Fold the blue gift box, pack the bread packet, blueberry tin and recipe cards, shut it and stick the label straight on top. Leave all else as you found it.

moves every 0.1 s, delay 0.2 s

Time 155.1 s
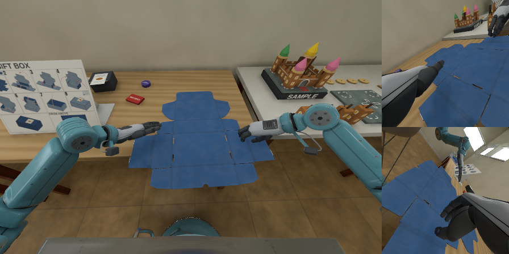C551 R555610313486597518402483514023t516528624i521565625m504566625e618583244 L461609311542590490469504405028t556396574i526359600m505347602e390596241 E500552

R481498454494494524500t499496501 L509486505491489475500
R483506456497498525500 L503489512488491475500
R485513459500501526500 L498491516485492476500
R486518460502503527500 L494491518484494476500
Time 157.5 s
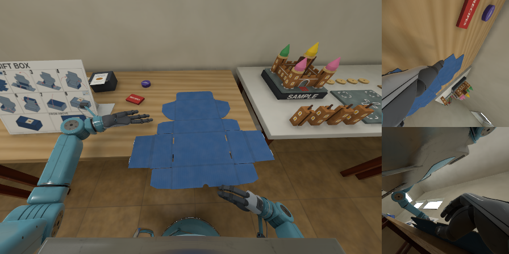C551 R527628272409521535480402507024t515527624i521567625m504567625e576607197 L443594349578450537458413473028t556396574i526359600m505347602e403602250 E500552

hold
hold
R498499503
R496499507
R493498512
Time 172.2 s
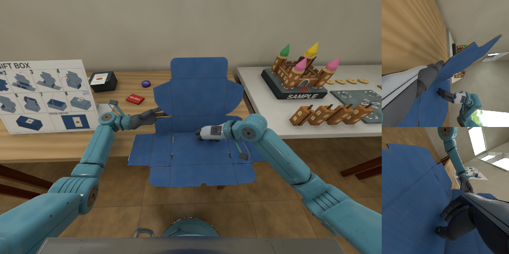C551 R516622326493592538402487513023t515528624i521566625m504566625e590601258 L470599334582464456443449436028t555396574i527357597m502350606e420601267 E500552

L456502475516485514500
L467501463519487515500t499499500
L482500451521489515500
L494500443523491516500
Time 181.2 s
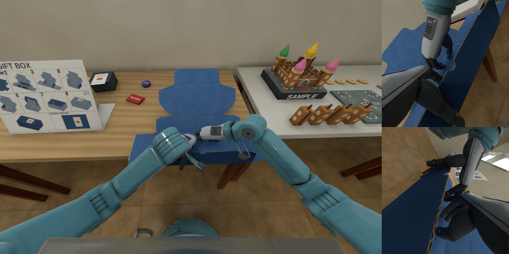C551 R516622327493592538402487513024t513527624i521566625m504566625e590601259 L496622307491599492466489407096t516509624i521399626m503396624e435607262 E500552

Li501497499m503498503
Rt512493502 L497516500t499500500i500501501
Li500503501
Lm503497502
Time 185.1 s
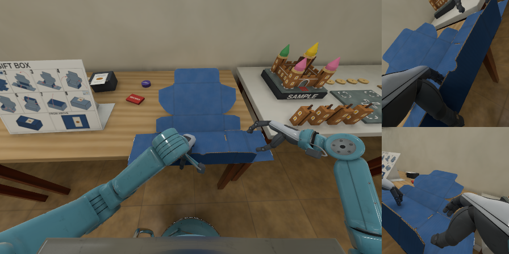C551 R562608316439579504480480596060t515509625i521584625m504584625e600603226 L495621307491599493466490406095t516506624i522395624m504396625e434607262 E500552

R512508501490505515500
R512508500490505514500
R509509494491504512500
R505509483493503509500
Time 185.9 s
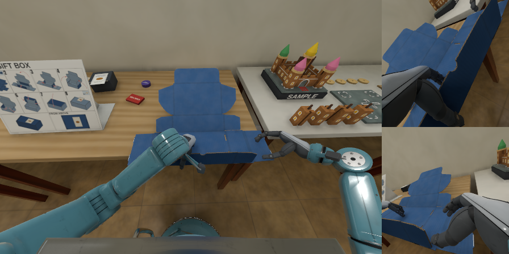C551 R567613307415552498497500600060t515509625i521584625m504584625e595605215 L495621307491599493466490406095t516506623i522395624m504396625e434607262 E500552

R470502513e486508510 Lm504484498
R475501524
R478501530 Lt499499500
R477501531
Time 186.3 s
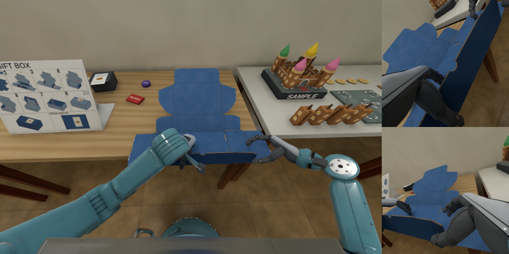C551 R555613308415552498497500600060t515509625i521584625m504584625e590608218 L495621307491599493466490406095t516506623i522395624m504396625e434607262 E500552

R473502526
R467501517500498500500t501503500 L498516499
R464502506500496500500t502504500 Lm503494500
R463502496500495500500t504506500 Li500501500m503498501
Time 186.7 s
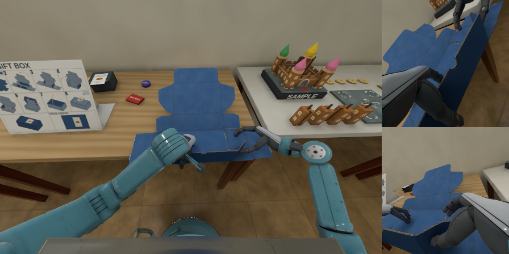C551 R545613319415552497496500600064t513506624i521584625m504584625e586610229 L495622307491599493466490406096t515505623i521395624m505387624e434607261 E500552

R468501488500494500500 Lt500499501m502501502
R476501484500494500500t503501500 L498516499m502503503
R484502486499495500500t502499500 Lm502505503
R493502493t502496500 L497516500m502507503
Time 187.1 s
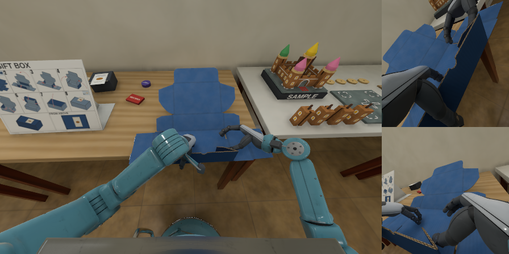C551 R532613316416553490488499599057t515513624i521584625m504584625e583611229 L496622307491599493466490406096t515506623i521396624m505385623e434607261 E500552

R504502503499501500500t503489500i500503500m500503500 Lm501510503
R519502515500506501500t503486500i500504500m500504500e500500503 Lm500513503
R534501519500509500500t502485500e505498503 Lt501498500m500514503
R544501514500509500500t500489500e512496498 Lt501499500m499515504
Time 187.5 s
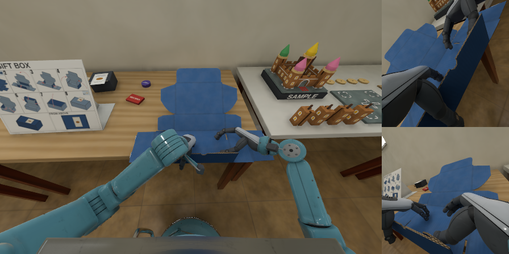C551 R530613315416553488486500599058t517513624i521586625m504586625e583611229 L496622307492599494465491407096t515507624i521396624m506385623e434607261 E500552

R548501508500508499500e516495494 L497516497m499516504
R548503509500509498500t498500500 L497517497m499518504
R545504518500512497500t498504500 Lm499519504
R543505531499515496500t498505500 Lm499521504
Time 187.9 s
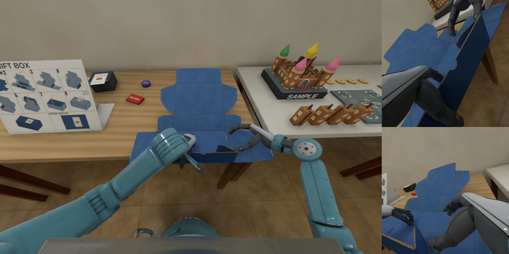C551 R548613320415553498498500600074t517499624i521588625m504588625e588609228 L496622307492599493465491407096t515506623i521396624m505387623e434607261 E500552

R537504537499515495500t499504500 Lm499522505
R527503532500512496500 Li499499500m499523505
R516503521500509497500 L495518496t501499500m500525504
R507502510 L495518496m500526504
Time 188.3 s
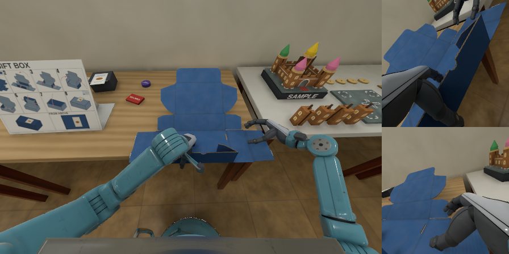C551 R564615330419557512515500599069t515504624i521588625m504588625e591608232 L496622307492600494465491407096t515507623i521396624m504388623e434607261 E500552

Li500501500m500527503
Lt501500500m500528503
Lm500529503
Lm500528503
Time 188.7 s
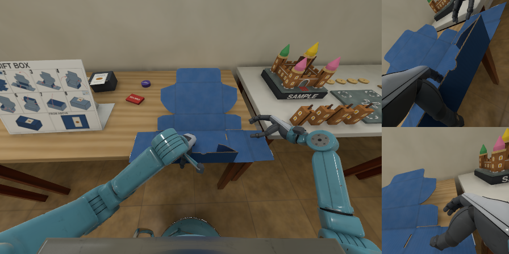C551 R568615336421559519523500597068t515505624i521588625m504588625e591608235 L496622308493600494464492407096t516506623i521396625m504390624e433607261 E500552

Lm500526503
hold
R499502502
Lm500518503
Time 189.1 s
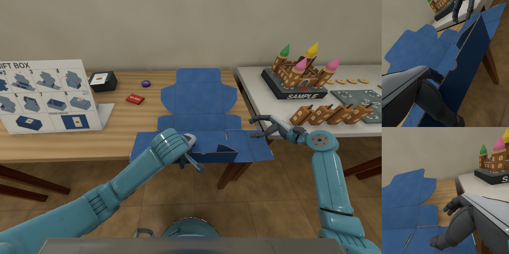C551 R568615336421559519523500597068t515505624i521588625m504588625e591608235 L496621308492600494464492407095t516508623i521396624m504400625e434607261 E500552

Lm500515503
Lm500512503
Lm500508502
Lm500505502
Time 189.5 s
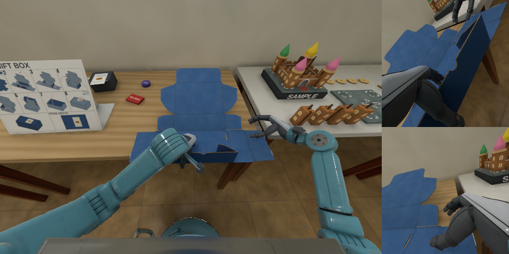C551 R568615336421559519523500597068t515505624i521588625m504588625e590608235 L496621308492600494464492407091t516507623i521396624m504406626e434607261 E500552

Lm500503503
Lt499499500m501501503
Lm501499503
Lm501497503
L495518496m500496503
Lm500494503
L496518497m500492502
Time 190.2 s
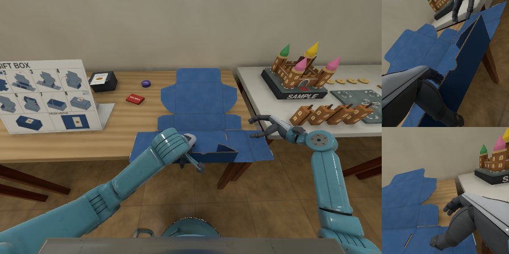C551 R568615336421559519523500597068t515505624i521588625m504588625e590608235 L496621307492599494465491407090t516505623i521396624m504405626e434607261 E500552

Lm500491502
L496517498m500489502
Lm500488501
Lm500486501
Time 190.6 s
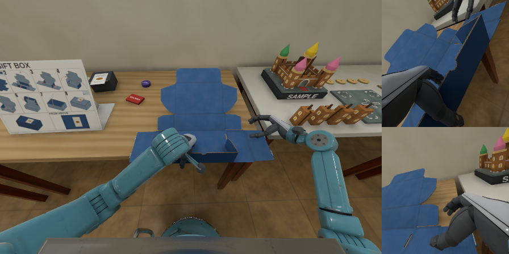C551 R568615336421559519523500597068t515505624i521588625m504588625e591608235 L496621307491599493465491407091t516505623i521396624m504403626e434607261 E500552

Lm500485501
Lm500484500
Lm500483500
L496517499m501481499
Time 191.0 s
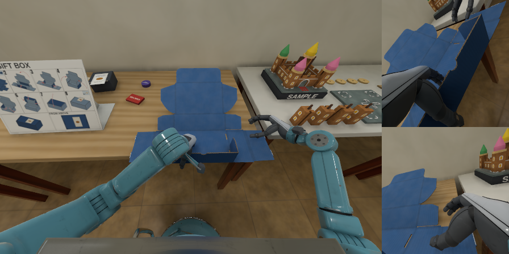C551 R568615336421559519523500597068t515505624i521588625m504588625e591608235 L496621307491599493465490407091t516505623i521396624m504402626e434607262 E500552

R501503505500498501500 Lm501480499
R501505511500495501500 Lm501479498
R501508521500491502500 Lm500479498
R502511531500487503500 Lm500478497
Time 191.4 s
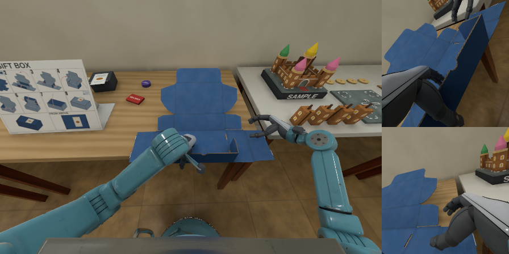C551 R568616338420558516520500598068t515505624i521588625m504588625e591607238 L496621307491599493465490407092t516505623i521396624m504401626e434607262 E500552

R499512533500486504500 L497517501
R492510527500489504500 L497516501m501477497
R483508517500493504500
R476506506500497504500 Lm501476496
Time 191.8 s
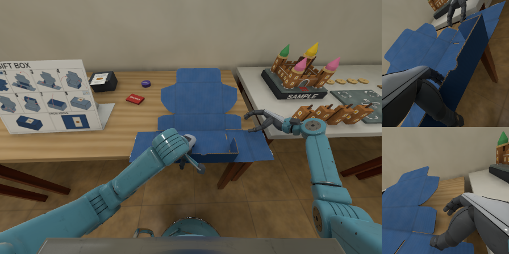C551 R567619348416554502502500600068t515505624i521588625m504588625e592602254 L496621306491599493465490407092t516505623i521396624m504400626e434607261 E500552

R477503495499499503500
R482498486499500501500 Lm501475495
R487491480500500499500
R486484477500500498500 Lm501492499
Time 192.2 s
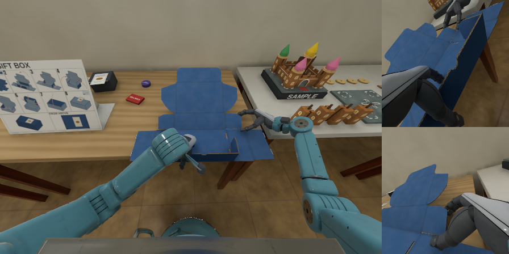C551 R558620347414550499499500600068t515505624i521588625m504588625e588604253 L496621307491599493466490407096t516505623i521396624m504384623e434607261 E500552

R482482478 L497515501m501496500
R477484481e494507483 L497515501i501501501m501499501
R472488485e490507488 L497516501m501501502
R471493489500499500500e489506492 Lm501503502
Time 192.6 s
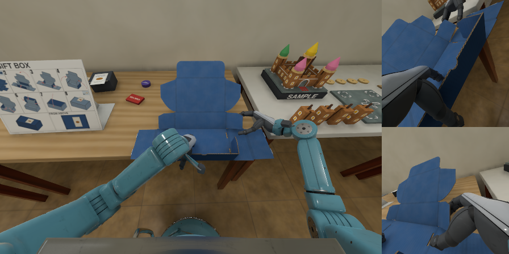C551 R550613337415552499499500600069t515505624i521590625m504588625e588607244 L496622307491599493466490407096t516506623i521395624m504384623e434607261 E500552

R478496494i501498500 L496516500m501505503
R489498498 Lm501507503
R506501502t500495500i501504501m500506500 Lm501509503
R524506504t500489500i500509501m500511500 Lm501511504
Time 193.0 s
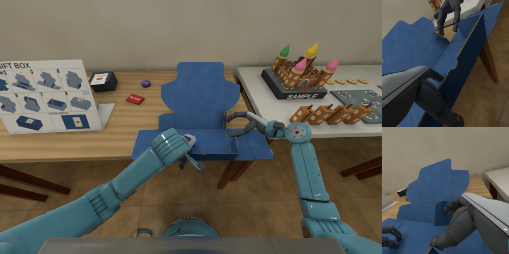C551 R542610334415552499499499600068t515505624i521588625m504588625e585609242 L496622307491599493465491407096t516506623i521397625m504385623e434607261 E500552

R535511501t500487500i500515500m500513500 Lm501513504
R535517491500501501500t500491500i500512498 Lt500499500i500499499m501514504
R528516476501502503500i500505499 Li500498499m501516504
R519508460502503504500 Lm501517505
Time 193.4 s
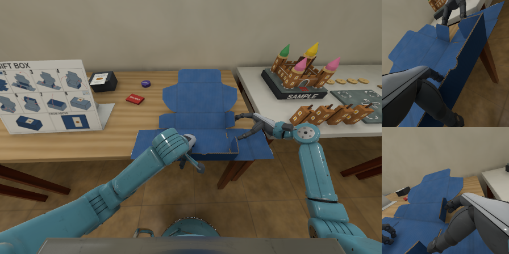C551 R552612333415552499498499600092t515493624i522601626m504600625e588608241 L496622307491599493465491407096t516506623i521397625m504386623e434607261 E500552

R511500449502503505500i499498501e494504443 Lm500519504
R507497444502503506500e488501439 L496517496i500495498m500520504
R506496443503503506500e485497439 Li500494498m500521504
R506496442503503506500i500499500e482493439 Li500493498m501522504
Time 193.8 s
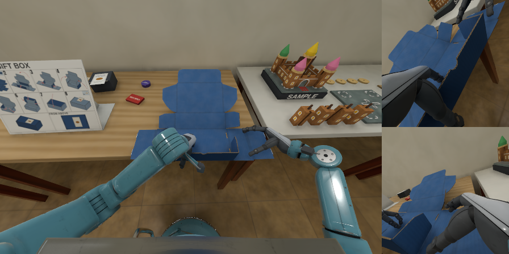C551 R559615313411546505504496600096t515492624i521603625m504602625e587609217 L496622308492599493465491407096t516506623i521400626m504388624e434607261 E500552

R505498445502504507500 Lm501524504
R503502449502505510500e478484446 Li500495498m501525504
R500509457501506514500e483480453 Li500501500m501526504
R497519468499508519500e484483464 Lm501527504
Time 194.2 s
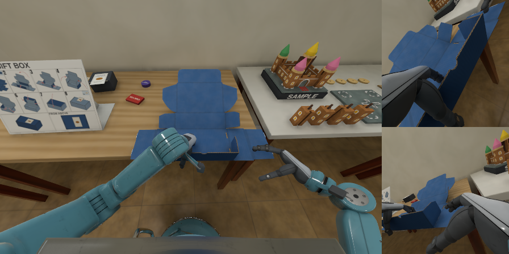C551 R561613290408536513511493599095t515492624i521601625m504602625e579604193 L496621308492599494465491407096t516506623i521393624m504389624e434607261 E500552

R495523479498508520500e486489478 Li500503501m501528503
R495520487498507517500e491493487 L495518495m501529503
R497513493499504511500e497496494 Lm501530503
Lm501528502
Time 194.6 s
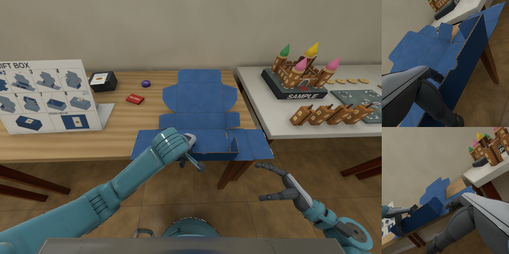C551 R559620279404512523523498597095t515492624i521601625m504602625e573599182 L496621308492600494465492407096t516507623i521396624m504393624e434607261 E500552

R499502500499500501500
hold
Lm500520502
Lm500516502
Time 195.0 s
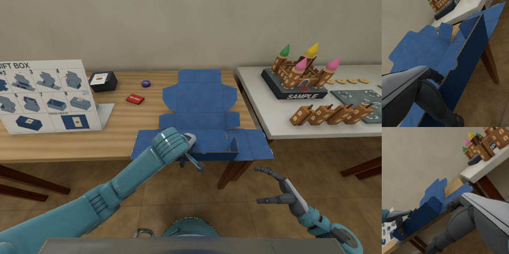C551 R559621279403508525525500597095t515492624i521601625m504602625e573598181 L496621308492599494465491407092t516506623i521396625m505402625e434607261 E500552

Lm500513503
Lt501500500m500509503
Lm500506503
Lm500503503
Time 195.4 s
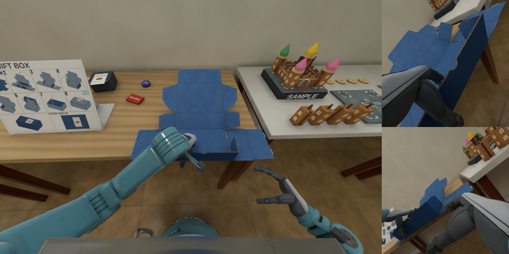C551 R559621279403508525525500597095t515492624i521601625m504602625e573598181 L496621308492599493465490407089t516506623i521396625m504408625e434607261 E500552

Lm500500504
Lm500498504
Lm500495503
Lt499500500m500493503
L495518496m500491503
Lm500490502
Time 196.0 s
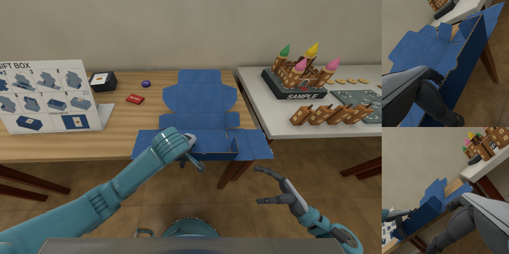C551 R559621279403508525525500597095t515492624i521601625m504602625e573598181 L496621308492599493465491407090t517506623i521396625m504406626e434607261 E500552

L496518497m500488502
L496517498m500486501
L496517498m500485501
Lm500483500
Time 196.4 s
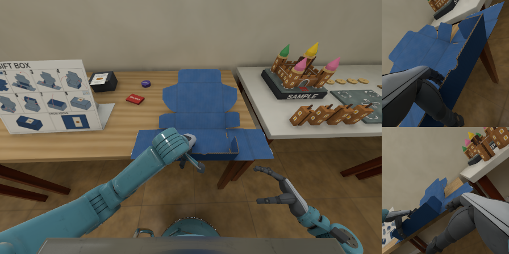C551 R559621279403508525525500597095t515492624i521601625m504602625e573598181 L496621307491599493465491407091t516506623i521396625m504405626e434607262 E500552

Lm500482500
Lm500480499
Lm500479499
Lm501478498
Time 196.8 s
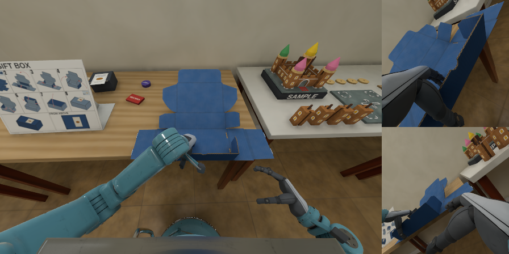C551 R559621279403508525525500597095t515492624i521601625m504602625e573598181 L496621307491599493465490407091t516506623i521396625m504403626e434607262 E500552

L496517500m501477497
Lm501476497
Lm501475496
L497516501
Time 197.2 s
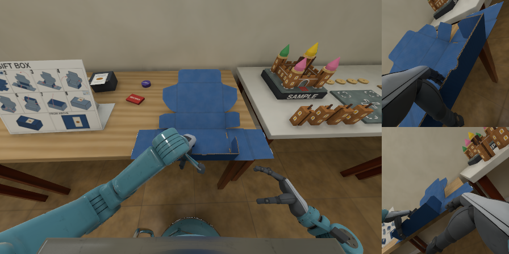C551 R559621279403508525525500597095t515492624i521601625m504602625e573598182 L496621307491599493465490407092t516506623i521396625m504402626e434607262 E500552

Lm500474496
Lm500474495
hold
Lm501492498
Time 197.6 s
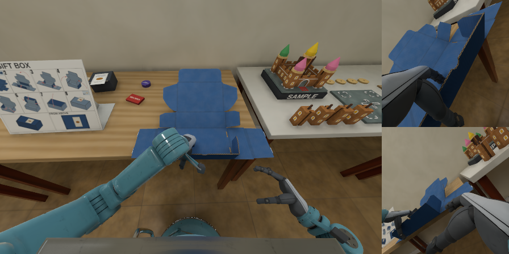C551 R559621279403508525525500597095t515492624i521601625m504602625e573598181 L496621307491599493465490407096t516506623i521396625m504384623e434607261 E500552

L496515500m501503502
R500501502 L496516500m500515504
Lm499518504
Li502502501m499520504
